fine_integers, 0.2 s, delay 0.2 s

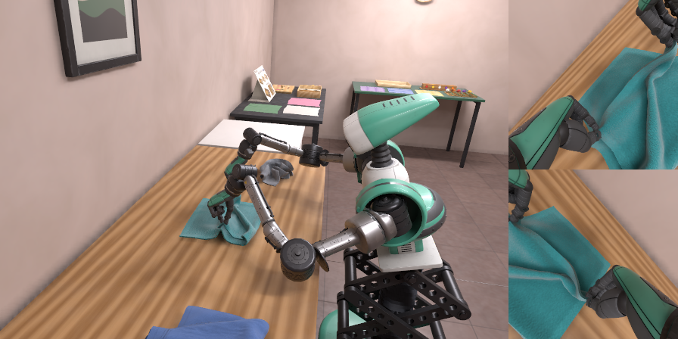R 618 -121 880, -27 -6 -96, 94 20 -27, 0, tips 15 43 124, 22 53 126, 5 43 124, -12 47 122, -28 49 109. L 614 114 865, -11 3 -99, -97 20 11, 0, tips 15 -39 124, 16 -53 125, 6 -45 63, -10 -43 56, -22 -42 51. Base. Camera 298 1209 1540, 18 -90 -39, -98 -21 3
61766,-12139,87955,-18611,-22884,3183,0,1505,4349,12391,2161,5290,12642,495,4262,12353,-1244,4686,12169,-2786,4894,10927,61358,11371,86513,19377,-23856,-1380,0,1526,-3894,12406,1642,-5309,12526,614,-4504,6320,-984,-4278,5565,-2188,-4164,5078,0,0,0

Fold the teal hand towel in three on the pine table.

62476,-12352,86628,-18955,-23085,2523,0,2064,7796,10360,1862,2691,11442,498,3661,11973,-1243,4758,12168,-2775,4970,10926,62011,11279,84802,20099,-23666,-879,0,2051,-7471,10437,2415,-1846,10343,611,-4506,6311,-1024,-4249,5586,-2153,-4165,5082,-2,2,3
